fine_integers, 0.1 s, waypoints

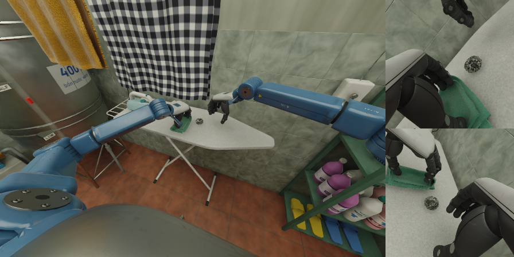R 808 142 985, 5 9 -99, 54 83 11, 80, tips 21 16 177, 30 117 178, 6 117 178, -18 118 173, -39 121 155. L 760 356 925, 32 12 -94, -93 23 -29, 76, tips 22 -16 177, 30 -113 178, 6 -113 178, -18 -114 173, -39 -117 155. Camera 137 34 1459, 70 28 -66, 37 -93 0
80758,14219,98486,8875,29851,1613,7979,2097,1599,17706,2992,11721,17796,577,11694,17791,-1759,11789,17272,-3931,12086,15529,75981,35593,92475,-17551,21847,-1537,7617,2168,-1552,17678,2988,-11308,17786,570,-11290,17785,-1802,-11418,17278,-3888,-11685,15529

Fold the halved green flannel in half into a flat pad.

80764,14275,98439,8922,29845,1553,8000,2081,1593,17707,2994,11675,17796,569,11687,17808,-1766,11755,17274,-3922,12084,15531,76080,35536,92422,-17375,21950,-1689,8747,2242,-637,17658,2986,-11755,17787,571,-11773,17784,-1801,-11814,17278,-3891,-12118,15529
